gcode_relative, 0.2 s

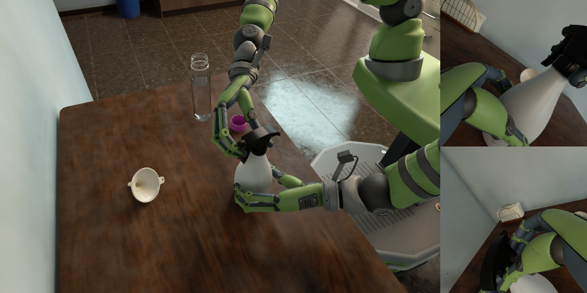R 717 90 924, -12 86 -50, 99 15 1, 50, tips 14 11 147, 23 76 144, 6 78 144. L 704 91 809, 32 -87 -37, -94 -34 0, 87, tips 16 8 146, 24 -93 144, 6 -94 144. Camera 924 433 1345, -24 -63 -73, -93 36 0

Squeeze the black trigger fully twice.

T1 G91 G1 X0.0 Y0.0 Z0.0 A0.0 B0.0 C0.0 S34.7
T1 M100 (thumb) 0.0 1.1 0.0
T2 G91 G1 X0.0 Y0.0 Z0.0 A0.0 B0.0 C0.0 S72.0
